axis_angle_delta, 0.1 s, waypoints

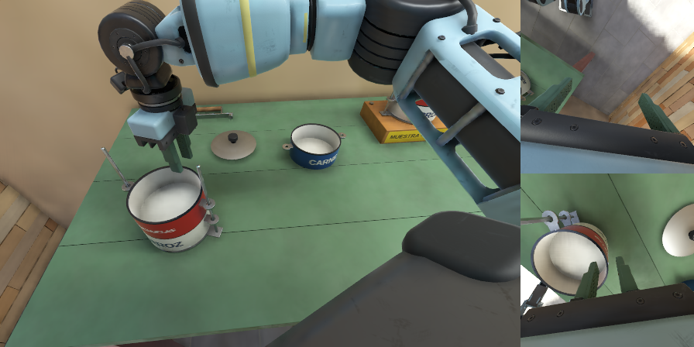R 561 -61 135, 0 1 -100, 71 -70 0, 29. L 327 377 288, 0 0 -100, 0 100 0, 110. Base. Head -29 47. Camera 211 -39 438, 59 -33 -74, -49 -87 0

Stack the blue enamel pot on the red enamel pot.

right position: 0.4 -2.1 1.1; rotation: 0.27 0.40 -0.87 0.5
left position: 0.0 0.0 0.0
base: 0.0 0.0 0.0
head: 0.1 0.0
